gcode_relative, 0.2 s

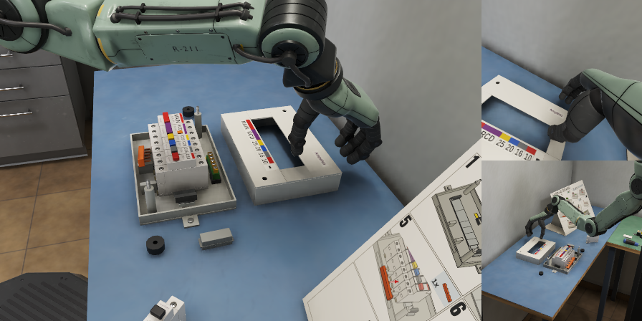R 349 -614 75, 12 20 -97, 71 -71 -6, 65, tips 20 14 148, 27 98 150, 6 98 150, -17 98 145. Base. Camera -196 -732 451, 71 35 -61, 46 -89 3

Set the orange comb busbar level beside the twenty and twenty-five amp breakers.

G91 G1 X0.4 Y0.2 Z1.0 A0.0 B0.0 C0.0 S62.9
M100 (index) 0.0 -1.1 0.0
M100 (ring) 0.0 -1.6 0.0
